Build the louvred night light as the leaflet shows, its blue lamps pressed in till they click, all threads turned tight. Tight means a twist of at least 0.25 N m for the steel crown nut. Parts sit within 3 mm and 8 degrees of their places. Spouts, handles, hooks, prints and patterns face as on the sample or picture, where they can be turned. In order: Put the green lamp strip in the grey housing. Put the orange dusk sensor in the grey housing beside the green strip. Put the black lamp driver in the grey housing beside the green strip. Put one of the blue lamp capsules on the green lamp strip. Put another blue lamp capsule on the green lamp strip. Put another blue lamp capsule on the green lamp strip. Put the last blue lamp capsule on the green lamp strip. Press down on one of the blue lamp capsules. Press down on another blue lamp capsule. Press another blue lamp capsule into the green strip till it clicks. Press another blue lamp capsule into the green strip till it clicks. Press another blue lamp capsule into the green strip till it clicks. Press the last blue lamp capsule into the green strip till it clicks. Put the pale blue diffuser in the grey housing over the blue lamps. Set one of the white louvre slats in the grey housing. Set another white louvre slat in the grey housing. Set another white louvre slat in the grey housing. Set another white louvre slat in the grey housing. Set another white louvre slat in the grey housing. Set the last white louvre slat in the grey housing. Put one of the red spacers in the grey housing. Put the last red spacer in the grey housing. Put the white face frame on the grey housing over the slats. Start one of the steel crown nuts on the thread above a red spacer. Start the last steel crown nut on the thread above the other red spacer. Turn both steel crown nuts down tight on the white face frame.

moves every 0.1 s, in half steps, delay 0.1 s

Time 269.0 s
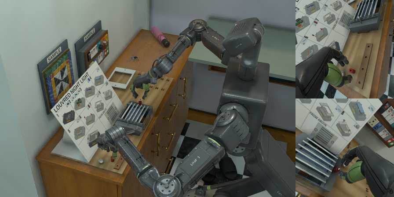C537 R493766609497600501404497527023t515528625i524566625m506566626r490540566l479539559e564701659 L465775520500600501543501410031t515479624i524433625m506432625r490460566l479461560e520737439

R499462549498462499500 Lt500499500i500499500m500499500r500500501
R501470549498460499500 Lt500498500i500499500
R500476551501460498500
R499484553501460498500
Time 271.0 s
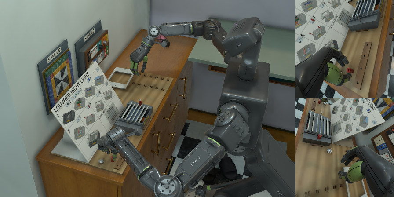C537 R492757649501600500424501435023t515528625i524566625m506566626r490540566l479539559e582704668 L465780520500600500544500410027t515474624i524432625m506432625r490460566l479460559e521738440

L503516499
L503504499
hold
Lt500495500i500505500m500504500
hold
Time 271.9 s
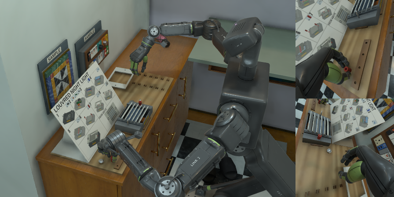C537 R492757649501600500424501435023t515528625i524566625m506566626r490540566l479539559e582704668 L465783520500600501544500410016t515469624i524438626m506437625r490460566l479460559e522740440

Lt500496500i500506500m500505500
Lt500496500i500506500m500505500
Lt500501500i500500499m500505500
Lt500493498i499504498m500502499r500500499
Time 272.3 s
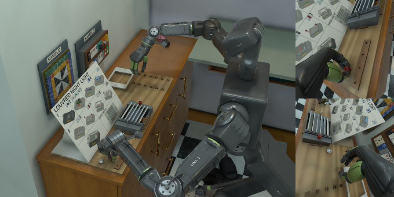C537 R492757649501600500424501435023t515528625i524566625m506566626r490540566l479539559e582704668 L465783520500600501544500410008t515466625i524444626m506443626r490460566l479460559e521740440

Lt501486495i498506497m500504497r500500497l500500498
Lm500503497
L503496499m500504497r500500497l501500497
L503478499i499507498m500506498r500500497
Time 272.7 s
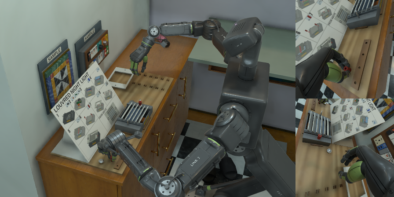C537 R492757649501600500424501435023t515528625i524566625m506566626r490540566l479539559e582704668 L465783520500600501544500410006t515464624i524444625m506443625r490460564l479460557e522740440

L500460500t502489497r500500497l501500498
L500454500r500500497l500500498
L503464499
L503478499t502488496m499506497r500500497l500500498
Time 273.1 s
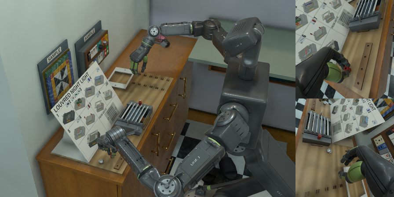C537 R492757649501600500424501435023t515528625i524566625m506566626r490540566l479539559e582704668 L465777521500600501544501410006t515465624i525444626m507443625r490460561l479460555e521738440

hold
Lr500499498l500499498
L501498498
L502496501
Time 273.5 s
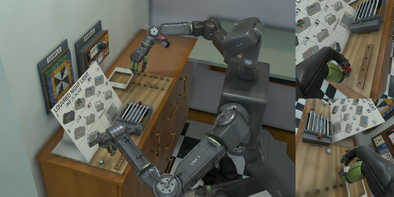C537 R492757649501600500424501435023t515528625i524566625m506566626r490540566l479539559e582704668 L465774520500600501544500410005t515465624i525444626m506444625r490460558l479460552e520737440

L507486511500494500500m500505497r499499499l500499499
L510476525502486501500
L514462542502476501500
L519454556502468501500r500499499
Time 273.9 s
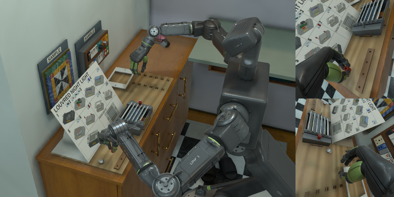C537 R492757649501600500424501435023t515528625i524566625m506566626r490540566l479539559e582704668 L466771524500600501550501413005t515464624i525444626m506443625r490459557l478459552e519737440

L523456564502466501500t502488496i498508497
L523464569502466501500t502486495m499506497r500498499
L524476573502464501500t502484495i497509497m499507497e464504561
L525486576502464501500t503484494i497510496
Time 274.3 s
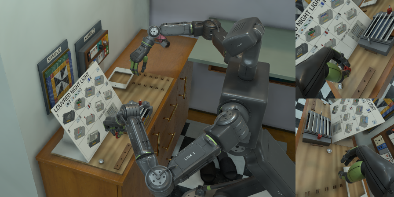C537 R492757649501600500424501435023t515528625i524566625m506566626r490540566l479539559e582704668 L470763538499600502570502428005t515464624i525444626m506444625r490458556l478458551e513737449

L527492576502464501500
L526496578502466501500m500507497
L526498578501466503500t502487496i498509497m500506498
L526498574503466503500t502486495m500506497
